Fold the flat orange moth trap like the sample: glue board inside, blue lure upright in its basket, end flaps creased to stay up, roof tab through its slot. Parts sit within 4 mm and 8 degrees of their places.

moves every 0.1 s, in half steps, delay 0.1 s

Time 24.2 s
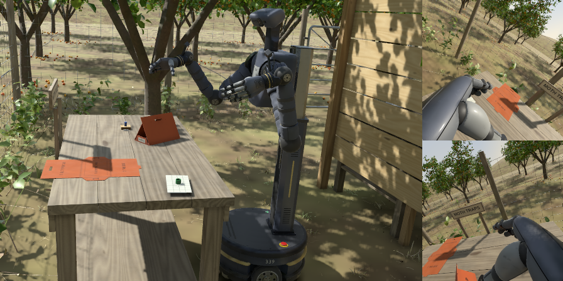C517 R443586811490548413402480501096t515488623i521606624m504606625r487607622l472604602e516630881 L522580668416540536540500592096t515512623i521394624m504394625r487393622l472396602e594637692

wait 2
Li501500500r500511501l500502501
Li502500500m501500500r500542494l502524507
Lm502500500r502564467l506554496
Li502500500r503553448l507562468
Lr502524454l504539454
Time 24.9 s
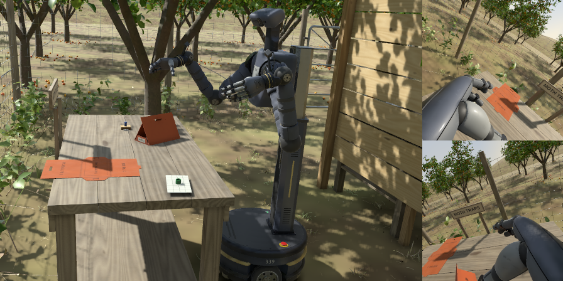C517 R443586811490548413402480501096t515488623i521606624m504606625r487607622l472604602e516630881 L522580668416540536540500592096t515512623i523395624m505394625r488435615l474421609e594637692

Lr501504475l502513462
Ll500499483
Lr500500497
Lr500500498
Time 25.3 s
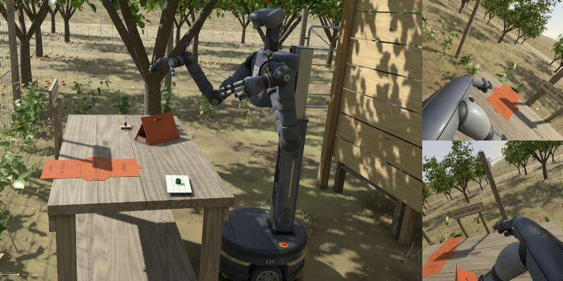C517 R443586811490548413402480501096t515488623i521606624m504606625r487607622l472604602e516630881 L522580668416540536540500592096t515512623i524395624m506394625r490460568l478461562e594637692

Ri501500500r500489501l500498501 Ll501500499
Ri502500500m501500500r500458494l502476507 Lr500500499
Rm502500500r502436467l506446496
Rm502500500r503448447l507438468
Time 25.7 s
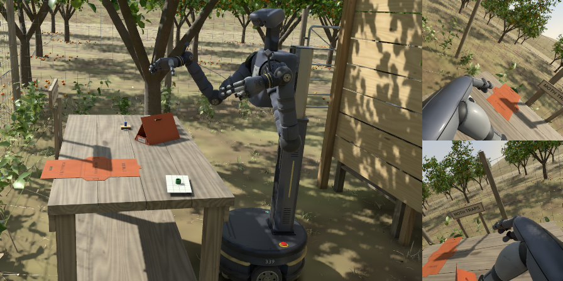C517 R443586811490548413402480501096t515488623i522605624m504606625r487579621l473591608e516630881 L522580668416540536540500592096t515512623i524395624m506394625r490460566l479461560e594637692

Ri501500500r502476454l504461454
Rr501496475l502487462
Rr500500493l500501483
hold
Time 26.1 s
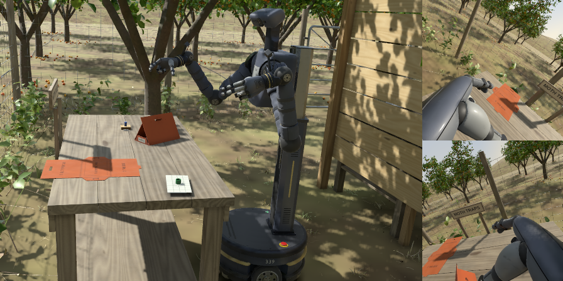C517 R443586811490548413402480501096t515488623i524605624m506606625r490540569l478539563e516630881 L522580668416540536540500592096t515512623i524395624m506394625r490460566l479461560e594637692

R500496500r500500498 L500496500
R500484500l501500499e500484500 L500482500e500484500
R500466500e500466500 L500466500e499466502
R502452501e500454500 L502454501e501454498
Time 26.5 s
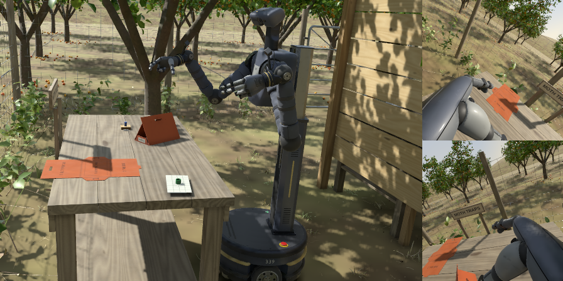C517 R443585811490548413402480500096t515488623i524605624m506606625r490540567l478539561e516629881 L522578668416540537540500592096t515512623i524395624m506394625r490460566l479461560e594635691

R502446501e493450502 L502446501e499450491
R500450500e496454500 L500450500e498452493
R498456499e498456499 L500456500e499456497
R500460500e500460500 L500460500e500460500
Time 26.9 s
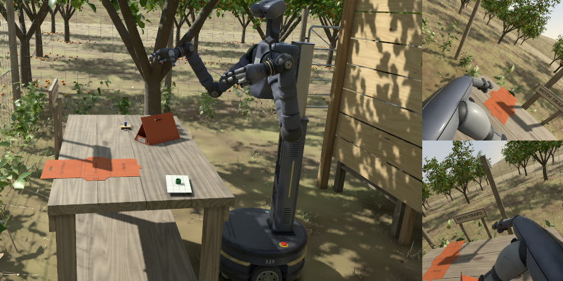C517 R443573811490548413402480500096t515488623i524605624m506606625r490540566l479539560e515618882 L522567668416540536540500592096t515512623i524395624m506394625r490460566l479461560e594625690

R502460501e502460501 L500460500e500460500
R502460501e502460501 L500460500e499460502
R500464500e504462500 L500464500e502462507
R500474500e509468499 L500474500e503470514
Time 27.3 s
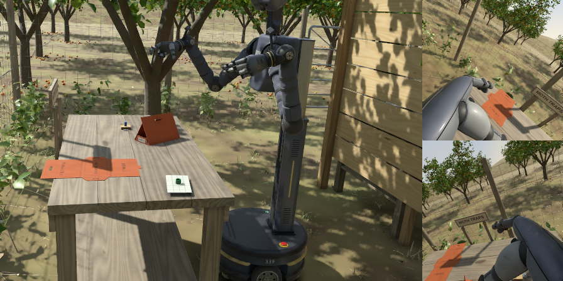C517 R443564811490548413402480501096t515488623i524605624m506606625r490540566l479539560e515610882 L522558668416540536540500592096t515512623i524395624m506394625r490460566l479461560e594616690

hold
hold
hold
R498498499
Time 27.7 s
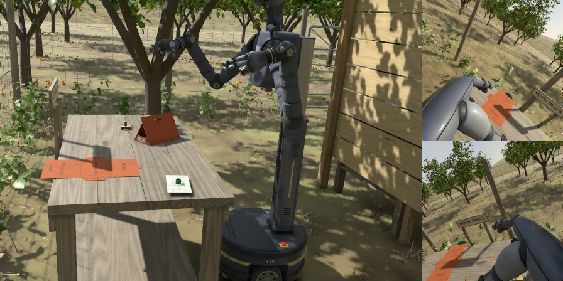C517 R443562812490548413402480501096t515488623i524605624m506606625r490540566l479539560e517606882 L522556668416540536540500592096t515512623i524395624m506394625r490460566l479461560e594613692

hold
B499500501
B496500507
B491500517
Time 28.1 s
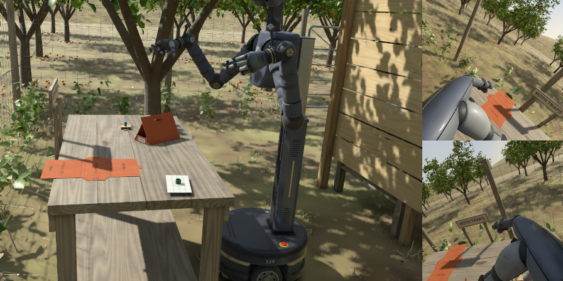C517 R443562811490548413402480500096t515488623i524605624m506606625r490540566l479539560e516606881 L523556668416540536540500592096t515512623i524395624m506394625r490460566l479461560e594612692

B484500530
R505496498 L507498498 B478499541
L510498497 B472499552
R505496498 B467498560
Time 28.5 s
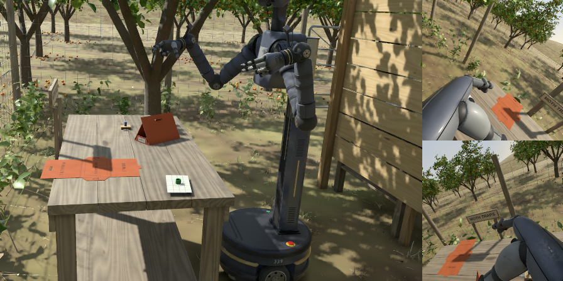C517 R449562798499548412402480491096t515488623i524605624m506606625r490540566l479539560e516606876 L543556663413540528531500595096t515512623i524395624m506394625r490460566l479461560e609612693

R503498499 B463498567
L504498501 B460497573
B458497576
B456497578
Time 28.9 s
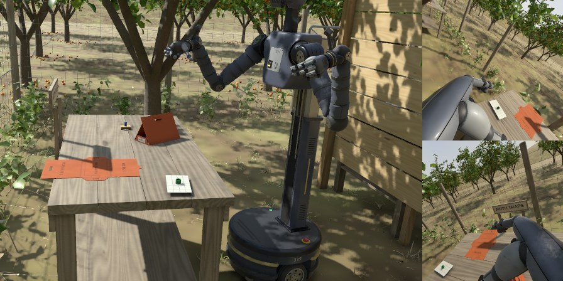C517 R469562771517548414406480471096t515488623i524605624m506606625r490540566l479539560e518606863 L588556659409540510510500599096t515512623i524395624m506394625r490460566l479461560e644612701

B456497578
B457497578
R499500502 B459497575
B461497570
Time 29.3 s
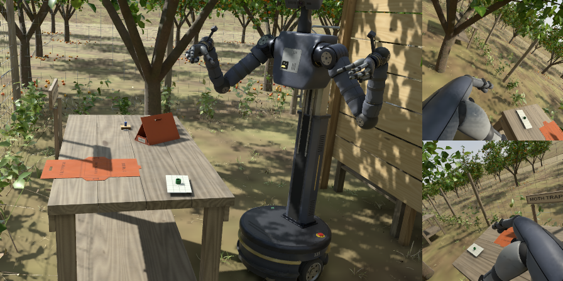C517 R497562748536548420416480450096t515488623i524605624m506606625r490540566l479539560e523606847 L639556666409540488487500599096t515512623i524395624m506394625r490460566l479461560e684612720

B465498563
B469498554
B475498545
R496502500 L494500500 B480499535
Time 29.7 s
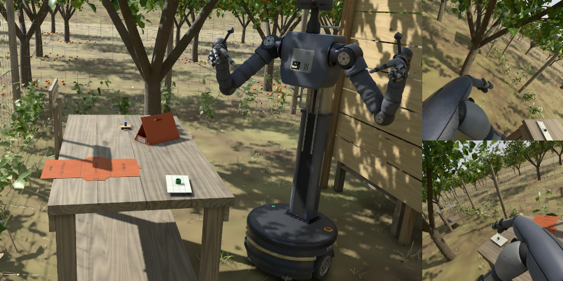C517 R523562734550548428426480435096t515488623i524605624m506606625r490540566l479539560e530606836 L677555680413540472469500595096t515512623i524395624m506394625r490460566l479461560e713612743

R496502500 B487499522
B493499511
R493502502 L493500497 B502499508
R494502500 B513500515
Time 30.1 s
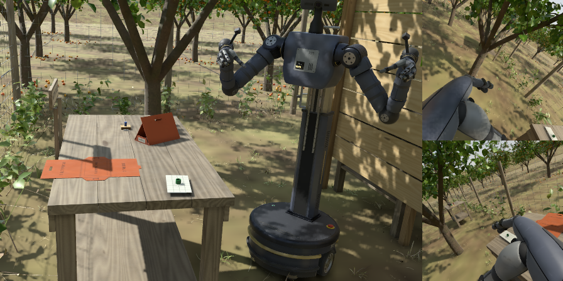C517 R531561731554548431430480431096t515488623i524605624m506606625r490540566l479539560e534606833 L689555686415540467464500593096t515512623i524395624m506394625r490460566l479461560e723612753

L497500497 B526500531
R497504490 B538501546
R501504487 B548502558
L500504494 B556503567
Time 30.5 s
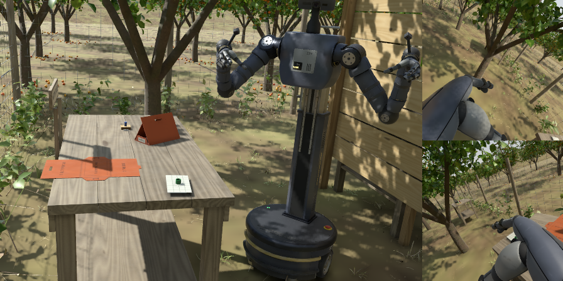C517 R532561712560548436437480425096t515488623i524605624m506606625r490540566l479539560e527606817 L693555681418540459455500589096t515512623i524395624m506394625r490460566l479461560e722612751

B562504573
B565505576
L503500499 B564505575
B561504570
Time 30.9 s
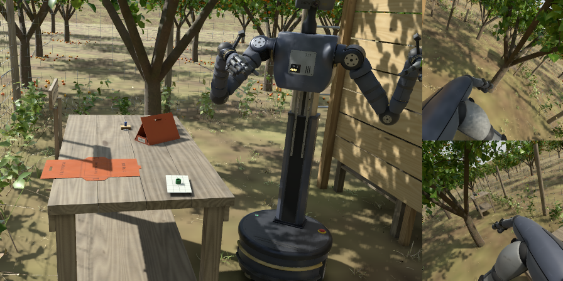C517 R544562668572548450454480413096t515488623i524605624m506606625r490540566l479539560e518605772 L708555672429540443437500578096t515512623i524395624m506394625r490460566l479461560e721612747

L504500501 B556504563
B548503554
B537502542
L500498504 B525502527
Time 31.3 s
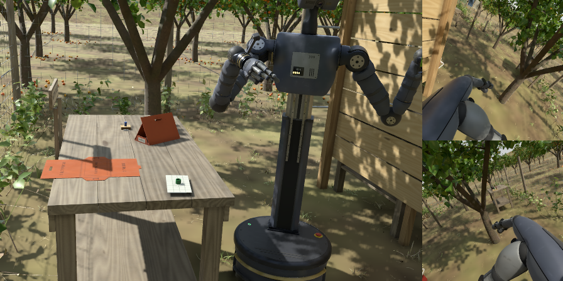C517 R562562633580548464470480407096t515488623i524605624m506606625r490540566l479539560e517605729 L722556667440541431425500566096t515512623i524395624m506394625r490460566l479461560e721612744

R498496510 L498498506 B513501514
R496496509 B505501499
B506501486
R497498503 B513501475
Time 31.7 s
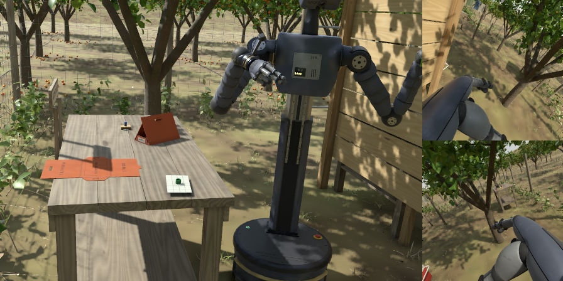C517 R565562627581548467473480406096t515488623i524605624m506606625r490540566l479539560e517605717 L724556666442540429422500563096t515512623i524395624m506394625r490460566l479461560e721612742

L497500492 B521500464
R495506490 L494502487 B527500453
B533499444
R495500502 B537499436
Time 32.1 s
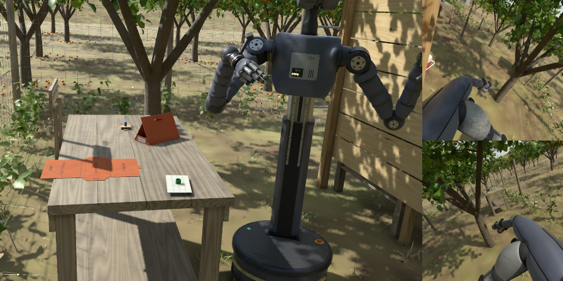C517 R551562625578548460465480409096t515488623i524605624m506606625r490540566l479539560e511605719 L713556649436540434428500570096t515512623i524395624m506394625r490460566l479461560e717612724

L496498500 B541498429
B544497423
B547497418
R496502499 B548496417
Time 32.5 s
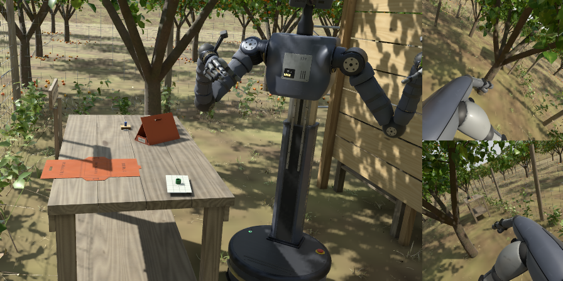C517 R515561625567548443445480419096t515488623i524605624m506606625r490540566l479539560e499605724 L678555611423540450446500584096t515512623i524395624m506394625r490460566l479461560e702612689

B549496416
B548496417
B546496421
B544496425
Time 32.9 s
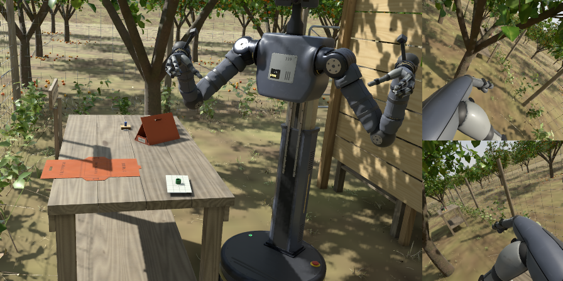C517 R478562634551548429427480434096t515488623i524605624m506606625r490540566l479539560e486605734 L633556581413540470468500595096t515512623i524395624m506394625r490460566l479461560e675612651

B541497432
B537497440
B532498448
R504498501 B527498457
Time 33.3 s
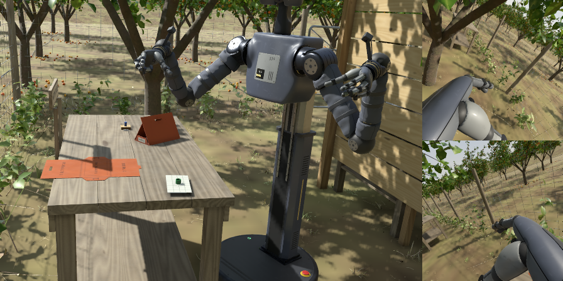C517 R449562647536548420416480450096t515488623i524605624m506606625r490540566l479539560e478605745 L591556565409540488487500599096t515512623i524395624m506394625r490460566l479461560e645612625

L506498502 B521499468
R504498500 B514499478
L506500502 B507499490
R507496498 L508500501
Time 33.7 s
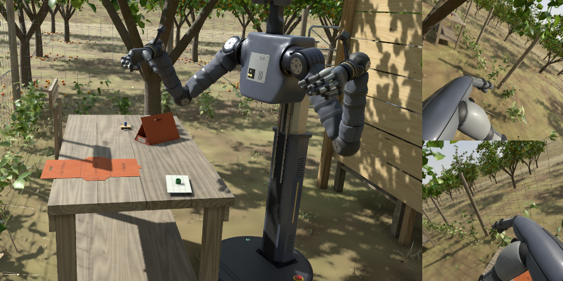C517 R437562655529548417412480457096t515488623i524605624m506606625r490540566l479539560e474605750 L571556561409541496496500600096t515512623i524395624m506394625r490460566l479461560e627612614

hold
hold
hold
R496502500 L497500501
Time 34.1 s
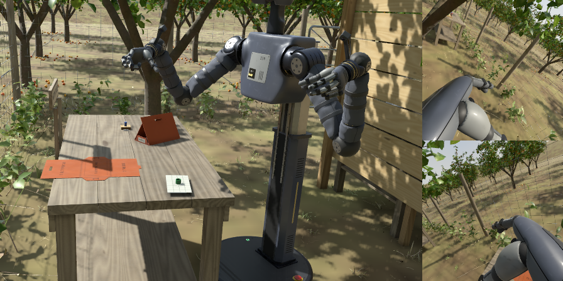C517 R438561655529548417412480457096t515488623i524605624m506606625r490540566l479539560e473605750 L572555561409540496496500600096t515512623i524395624m506394625r490460566l479461560e627612613

hold
hold
hold
hold
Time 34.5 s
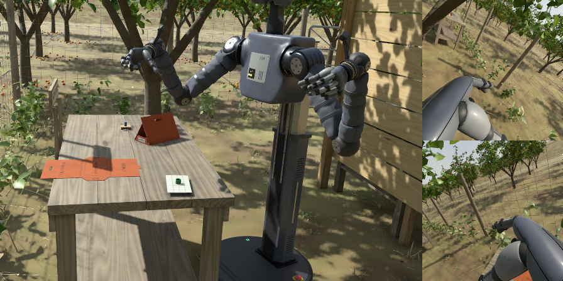C517 R438562655529548417412480458096t515488623i524605624m506606625r490540566l479539560e473605750 L572555561409540496496500600096t515512623i524395624m506394625r490460566l479461560e627612613

R501502503498498495500t500501500i500499500m500499500 L495502502498502499500 B500500500
R511514511489490474500t500509501i500488501m500491500 L471518512489510496500
R521526519479482449500t500512501i500485501m500488500 L446536524478518489500
R521526528474480436500t500514501i500487500m500488500e543538504 L431544529475522488500
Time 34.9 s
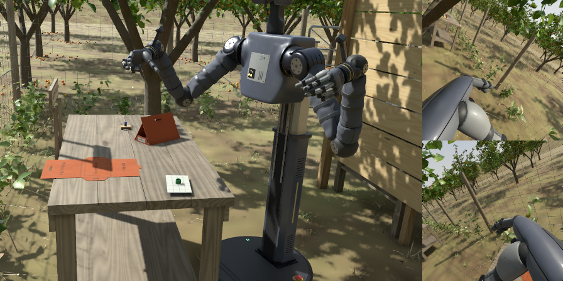C517 R440563656539539417412489454092t515493624i524598625m506601625r490540566l479539560e475607751 L568558563409542498501506600096t515512623i524395624m506394625r490460566l479461560e626614615

R518518535472480435500t500512500i500489500m500488500e545538500 L430544531474524490500
R514508542470482434500t500512500i500488500m500488500e542534502 L432544531474524490500
R508500546470482434500t500513500i500487500m500488500e540530501 L432546531473524487500
R499494553469484436500t500513500i500488500m500488500e537526498 L432544531475522488500
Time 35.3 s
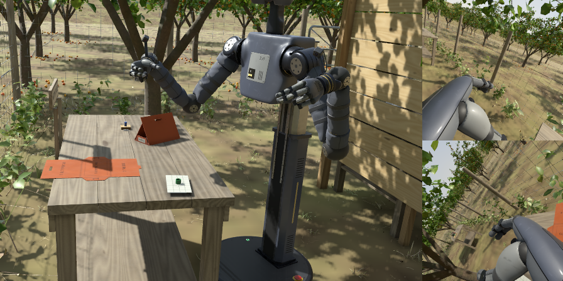C517 R444565664559497420422520441061t515508624i524582625m506586625r490540566l479539560e484615752 L553568569414551505519524595096t515512623i524395624m506394625r490460566l479461560e621620623

R492490559469484436500t500511500i500495500m500488500 L433544534474522490500
R483486564467484436500t500502500i500496500m500495500 L432544536474522490500
R477480570467486436500t500502500m500496500 L432542536477522489500
R469476578466486437500 L433542534477522489500
